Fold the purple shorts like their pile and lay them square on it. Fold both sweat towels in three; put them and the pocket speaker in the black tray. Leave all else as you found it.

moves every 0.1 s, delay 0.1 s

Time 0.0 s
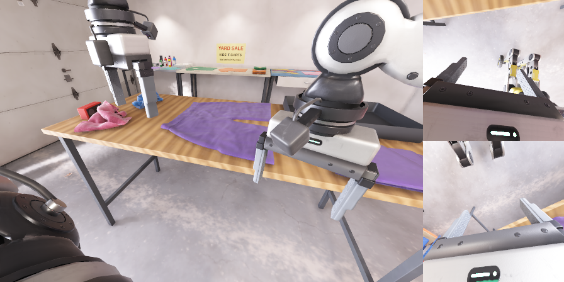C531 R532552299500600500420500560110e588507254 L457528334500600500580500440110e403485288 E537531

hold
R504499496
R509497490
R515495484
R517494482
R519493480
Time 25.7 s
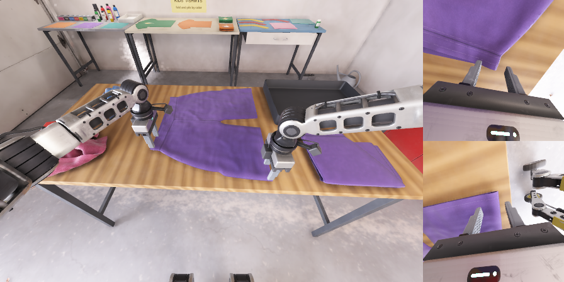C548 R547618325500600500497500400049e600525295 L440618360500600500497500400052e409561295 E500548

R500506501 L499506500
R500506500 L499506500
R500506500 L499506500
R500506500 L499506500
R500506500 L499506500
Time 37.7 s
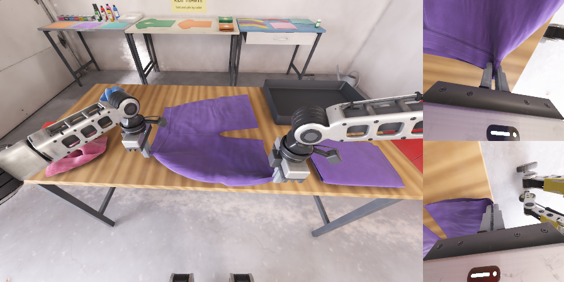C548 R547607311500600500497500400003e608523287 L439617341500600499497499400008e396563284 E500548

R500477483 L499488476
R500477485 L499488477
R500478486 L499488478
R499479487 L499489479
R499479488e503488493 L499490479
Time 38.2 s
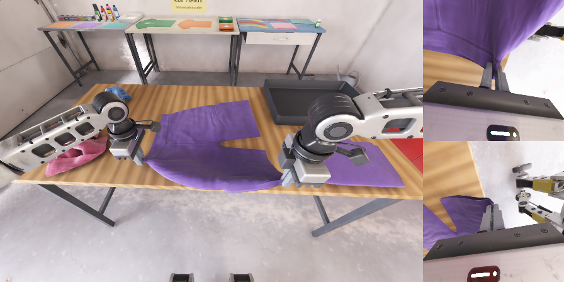C548 R547594302500600500497500400003e612519282 L438610329500600499497499400008e389561277 E500548

R500479489 L500490479
R500480489 L499490480
R500481490 L499490482
R500483491 L499491482
R500484492 L500492483
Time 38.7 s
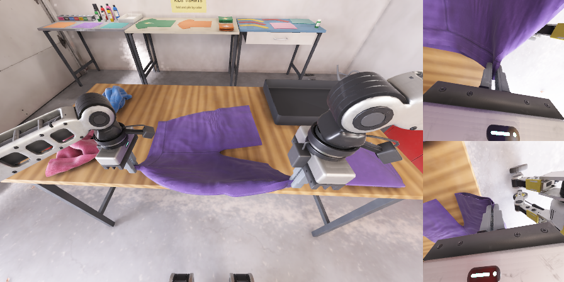C548 R546583296500600499497499400003e614514278 L438605318500600499497499400008e384558272 E500548

R500485493 L500493485
R500485494 L499493486
R500487494 L499494487
R500488495 L499494488
R500490496 L500495490
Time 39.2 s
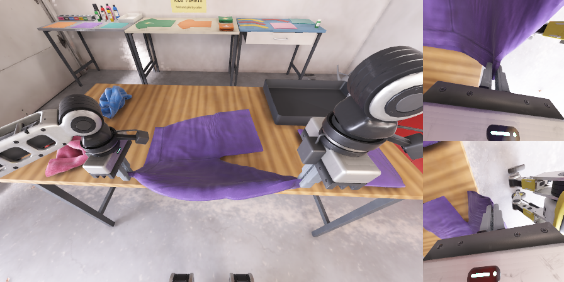C548 R546575293500600499497499400002e615511275 L438601310500600499497499400008e380556268 E500548

L500497494
hold
R500500500
hold
hold
R500497505 L500498503
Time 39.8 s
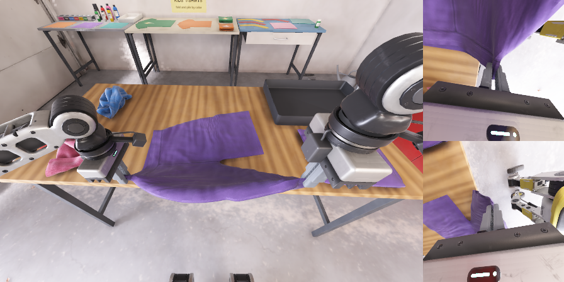C548 R546573292500600499497499400002e615510274 L438599307500600498497498400008e379555267 E500548

R500494511 L500496506
R501492516500499499500 L500494509501499500500
R501490519500498499500 L500493511501498500500
R500489522500498500500e496493504 L500493513
R500489525e495493505 L500493514500498500500
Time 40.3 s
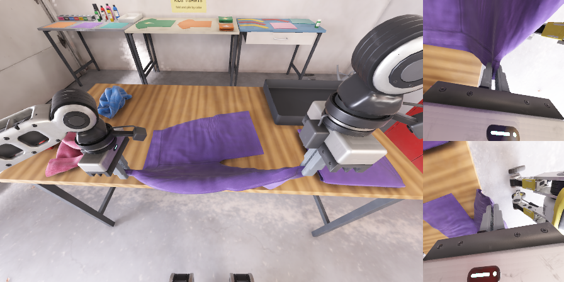C548 R546570298501600499498499400002e614509276 L438597311500600499499499400008e381555269 E500548

R501490527501498500500e493495507 L500493515
R501491529e492496509 L500493516501498500500
R500493530500498500500e491497511 L500493517
R500495531500498500500e490498512 L499494518501498501500
R500496532e490498512 L500495518e505494511
